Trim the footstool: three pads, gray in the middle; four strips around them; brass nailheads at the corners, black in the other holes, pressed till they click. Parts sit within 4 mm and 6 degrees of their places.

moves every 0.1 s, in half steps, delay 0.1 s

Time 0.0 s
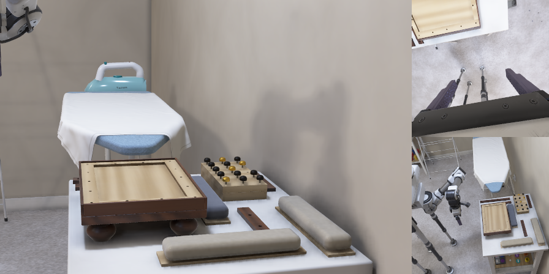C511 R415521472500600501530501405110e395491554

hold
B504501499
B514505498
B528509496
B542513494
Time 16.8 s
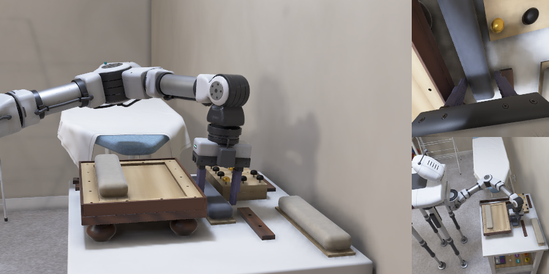C511 R506587522495600499597505525061e444532583

R498510500503500488500
R500508500
R500504500
hold
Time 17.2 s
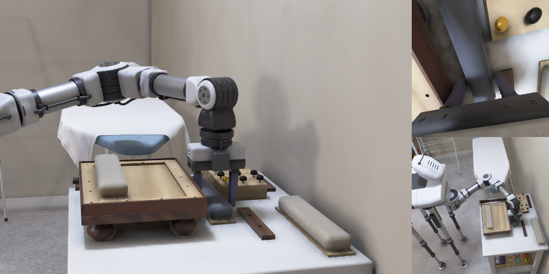C511 R506589522500600501597500525061e443532584

R500500500500500500460
R500500500500500500460
R500500500500500500460
hold
R500500500500500500460
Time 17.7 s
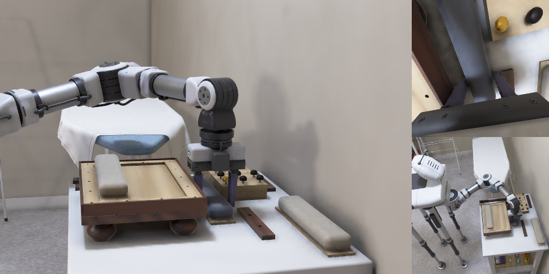C511 R506589522500600501597500525051e443532584

R500500500500500500490
R500500500500500500490
R500500500500500500490
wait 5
R500472500
R500442500
R500420500
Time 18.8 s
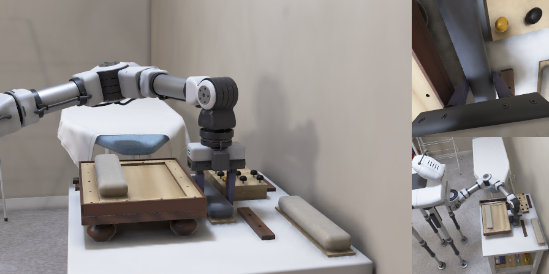C511 R506585522500600501597500525051e442529584

R496416498
R483420490
R466430482
R445450472
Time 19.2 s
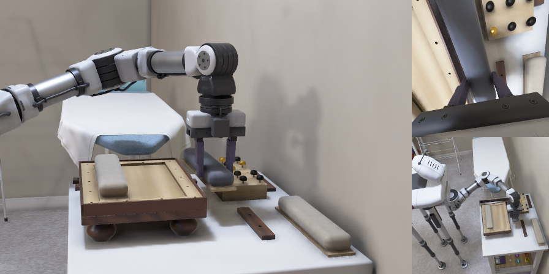C511 R504568520500600501597500525051e440521583

R430468462500500502500
R422484457
R420498457
R420508457
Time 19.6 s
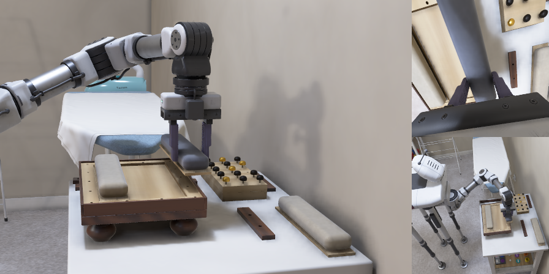C511 R489562512500600501597500525051e437517584

R422512459
R435514467
R454514475
R477508485
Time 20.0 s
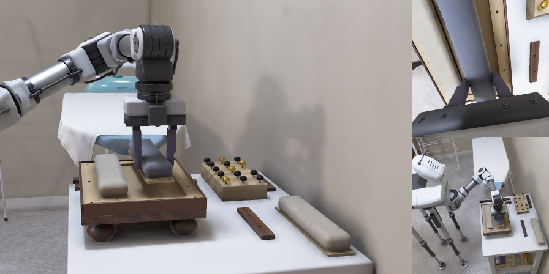C511 R474565504500600501597500525051e436515584

hold
R500500500
hold
hold
hold
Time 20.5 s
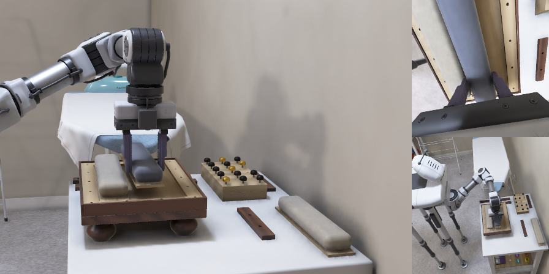C511 R472566503500600501597500525051e436515584

hold
R502506500500504500500
R504514500500508500500
R502520500
R500522500
R500522500
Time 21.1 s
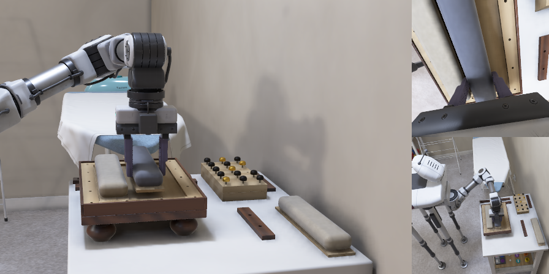C511 R473569503499600501598500522051e437518585

R500518500
R500512500
R500506500500500500510
R500504500500500500503
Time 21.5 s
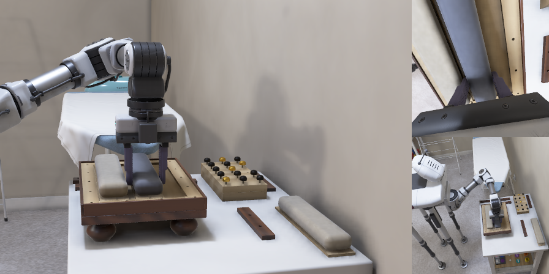C511 R473572503500600501598500522051e437518585

hold
hold
R500502500
hold
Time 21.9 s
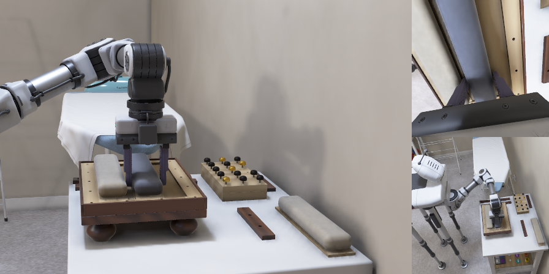C511 R473573503500600501598500522054e437519585

hold
R500474500
R500448500
R500440500500498500500
R504448500500494500537
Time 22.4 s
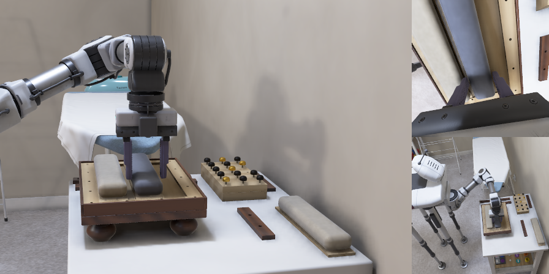C511 R473566503500600501598500522054e436515584

R514460503500484502500
R522470504500472502500e507500493
R528480505500464500500e515514494
R530488505500460500500e511508493
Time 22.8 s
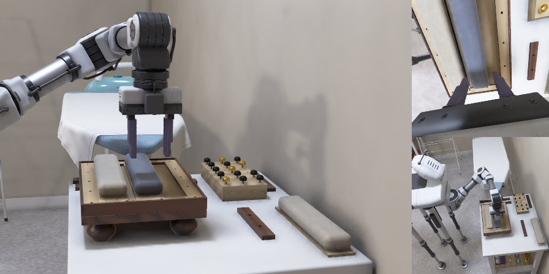C511 R476558504499600500593501536064e437514582

R530492505500460500500
R530496503500460500500
R532500503498460500500
R532502505498462500500
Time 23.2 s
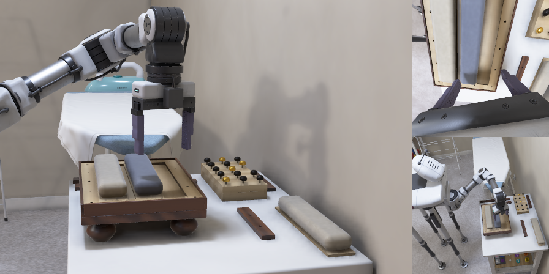C511 R482556505499600500578501562091e437513580

R529504507500462500500e513514495
R530506505500460500500e519524496
R530510503500460502500
R530510505498460500500
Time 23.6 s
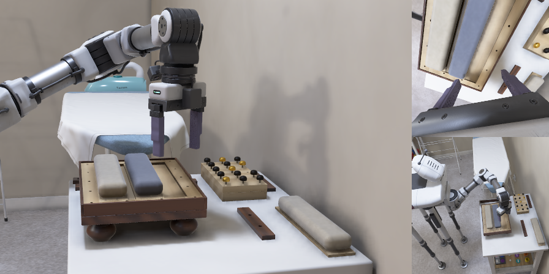C511 R489557506499600499557502582091e440515579

R530510505498462500500
R532510505500462500500
R532512503500460500500
R530512503500460500500
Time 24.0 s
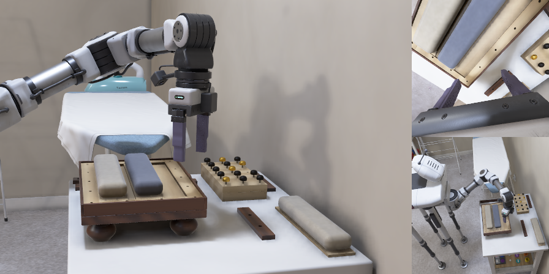C511 R496559507499600498531502595091e441514577

R530512505500462500500
R530512505498462500500e511516495
R532512505498460498500e516530498
R532514505500460500500e515522494
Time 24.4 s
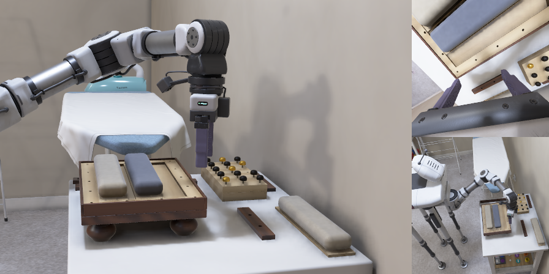C511 R502562508500600497502503600091e443517576

R530514505500460500500
R530512505500462500500
R530512505500462498500
R532514503500460498500
